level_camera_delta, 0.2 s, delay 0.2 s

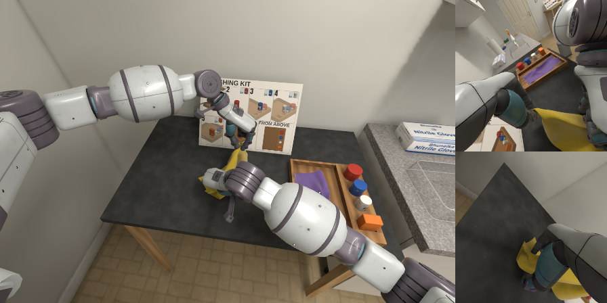R -20 655 426, 20 92 33, -85 0 53, 35, tips 21 20 153, 21 97 155, 9 54 93. L 46 534 530, 1 100 -1, -99 1 16, 0, tips 22 -48 153, 25 -69 155, 9 -56 79. Base. Head 14 47. Camera 685, 0 73 68, 100 0 0

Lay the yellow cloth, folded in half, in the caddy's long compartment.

R502506503500500500499t500500500i500499500m500500500 L500500500500500500501t500494498i501506498m500499500 B500500500
